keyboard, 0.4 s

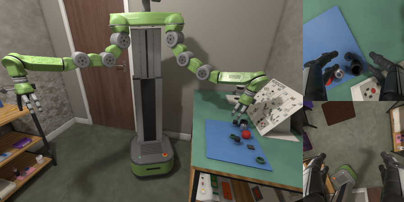R -683 350 690, 4 99 -14, -87 10 49, 126, tips 18 -74 147, 18 74 147, -18 74 147, -18 -74 147. L 567 488 822, -14 98 15, 73 0 68, 73, tips 19 45 146, 18 -45 147, -18 -45 147, -18 45 146. Base. Camera 1348, -1 42 91, 100 3 0

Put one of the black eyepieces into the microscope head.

R> a1 s1 L> w1 x1 B 0 -14 -0.1
